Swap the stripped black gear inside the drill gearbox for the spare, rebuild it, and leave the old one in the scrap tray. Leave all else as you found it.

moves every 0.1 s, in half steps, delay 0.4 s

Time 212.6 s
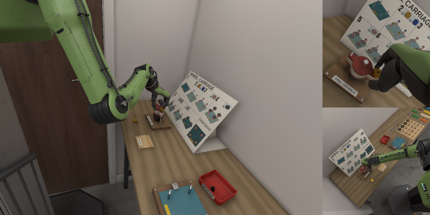C528 R508602440500600500590499544019t516527624i516578627m506543574r490540566e468560356

R460498544500472500500t506504500
R450496517501476498500t512510500
R458500477500490500500t506508499
R477500449502504501500t501502500
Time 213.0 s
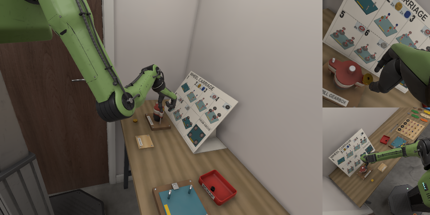C528 R516603441500600500594500535018t509522624i515567625m506543574r490540566e471560361

R512500442500520500500
R539504451497530501500t498499500
R552504480497528501500i499488499
R548498517i500494499
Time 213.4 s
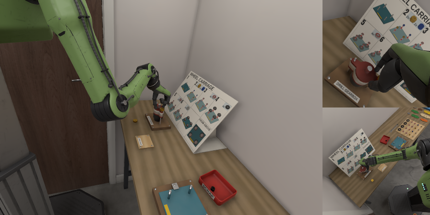C528 R507603445500600500587500548014t517526624i515568625m506543574r490540566e466562360

R521498550500496500500i500499500
R491500562500480500500
R462498547503472499500i500501500
R450496521503474499500t513508500
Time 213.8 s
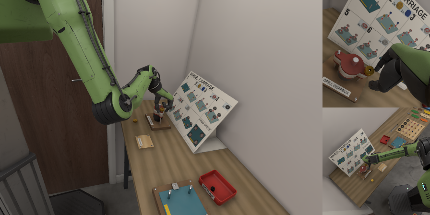C528 R513603437500600500594500534015t515526624i515568626m506543574r490540566e471559356

R456498483t510510499
R473500451500502500500t502503500
R507500441500518500500t499500500
R537502450499530502500
